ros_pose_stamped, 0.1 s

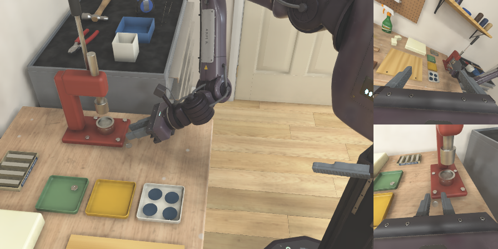R 367 -523 56, 61 -63 -49, -72 -69 0, 25. L 388 32 330, 43 -86 -27, -74 -51 44, 110. Camera 714 154 766, -46 -58 -68, -78 63 0
right_pose: {position: {x: 0.3674, y: -0.5230, z: 0.0561}, orientation: {x: 0.792, y: -0.339, z: 0.467, w: 0.199}}
right_gripper: {position: 0.0246}
left_pose: {position: {x: 0.3883, y: 0.0319, z: 0.3297}, orientation: {x: 0.757, y: -0.247, z: 0.426, w: 0.430}}
left_gripper: {position: 0.1100}

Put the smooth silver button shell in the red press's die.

right_pose: {position: {x: 0.3684, y: -0.5176, z: 0.0484}, orientation: {x: 0.789, y: -0.338, z: 0.472, w: 0.201}}
left_pose: {position: {x: 0.3880, y: 0.0317, z: 0.3298}, orientation: {x: 0.756, y: -0.247, z: 0.427, w: 0.430}}
